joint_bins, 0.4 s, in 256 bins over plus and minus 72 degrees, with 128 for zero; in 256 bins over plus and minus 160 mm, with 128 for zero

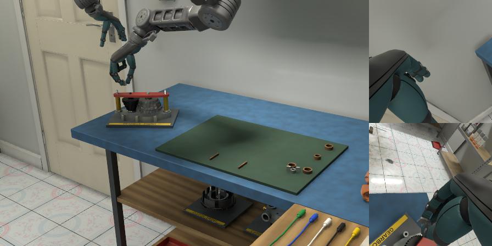R joints 43 8 -102 96 75 -64 -68, 134 110 962, 1 0 -100, -91 42 -1, 7, tips 16 38 123, 23 59 125, 7 60 125, -10 43 56. L joints -10 104 -56 120 -26 -29 130, 300 491 1012, 1 1 -100, -99 -17 -1, 96, tips 15 12 123, 21 -106 124, 4 -106 125, -13 -107 122. Torso joints 603. Base. Camera -648 -1366 1473, 53 76 -38, 81 -59 -5

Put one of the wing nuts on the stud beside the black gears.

118 105 133 95 129 108 93 0 128 128 128 128 128 128 128 128 128 128 128 128 128 128 128 128 128 128 128 255 128 128 128 128 128 128 128 128 128 128 128 128 128 128 128 128
